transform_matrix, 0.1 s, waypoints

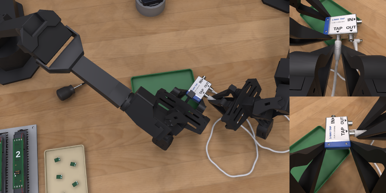R 379 9 56, -46 61 -65, 79 61 2, 44. L 404 62 58, -49 -49 -72, -60 79 -12, 12. Camera 647 -209 863, -36 11 -93, 28 96 0
right matrix: -0.412 0.789 -0.457 0.379 0.499 0.614 0.611 0.009 0.762 0.023 -0.647 0.056; gripper: 0.044
left matrix: -0.627 -0.603 -0.494 0.404 -0.372 0.788 -0.490 0.062 0.685 -0.123 -0.718 0.058; gripper: 0.012

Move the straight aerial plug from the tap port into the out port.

right matrix: -0.425 0.784 -0.453 0.379 0.496 0.620 0.608 0.009 0.757 0.034 -0.652 0.056; gripper: 0.040
left matrix: -0.707 -0.569 -0.420 0.404 -0.266 0.765 -0.587 0.062 0.655 -0.303 -0.692 0.058; gripper: 0.007
